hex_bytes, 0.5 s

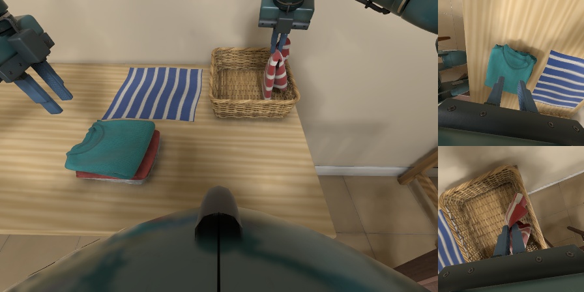R 153 269 544, 6 96 28, 99 -1 -17, 6. L -293 244 297, 14 99 -1, 4 1 100, 28. Base. Head 0 52. Camera 426, 0 79 62, 100 0 0

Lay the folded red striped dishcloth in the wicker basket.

7C179D89E77D8177FAF2B800800800800800800BF2800800800800800
